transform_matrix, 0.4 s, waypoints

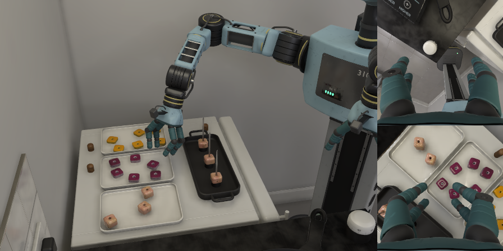R 538 -358 105, 43 6 -90, 13 -99 -1, 46, tips 19 -31 131, 19 31 131, -19 31 131, -19 -31 131. L 399 164 284, 0 0 -100, 0 -100 0, 112, tips 19 66 131, 19 -66 131, -19 -66 131, -19 66 131. Base. Camera 1164 384 837, -59 -59 -56, -70 71 -1
right matrix: 0.894 0.126 0.430 0.538 0.112 -0.992 0.060 -0.358 0.434 -0.005 -0.901 0.105; gripper: 0.046; thumb: 0.019 -0.031 0.131; index: 0.019 0.031 0.131; middle: -0.019 0.031 0.131; ring: -0.019 -0.031 0.131
left matrix: 1.000 0.000 -0.001 0.399 0.000 -1.000 0.001 0.164 -0.001 -0.001 -1.000 0.284; gripper: 0.112; thumb: 0.019 0.066 0.131; index: 0.019 -0.066 0.131; middle: -0.019 -0.066 0.131; ring: -0.019 0.066 0.131
base: 0.000 0.000 0.000

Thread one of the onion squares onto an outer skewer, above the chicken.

right matrix: 0.880 0.267 0.393 0.555 0.245 -0.964 0.106 -0.402 0.407 0.003 -0.913 0.043; middle: -0.019 0.032 0.131; ring: -0.019 -0.032 0.131
left matrix: 1.000 0.000 -0.002 0.399 0.000 -1.000 0.001 0.163 -0.002 -0.001 -1.000 0.284
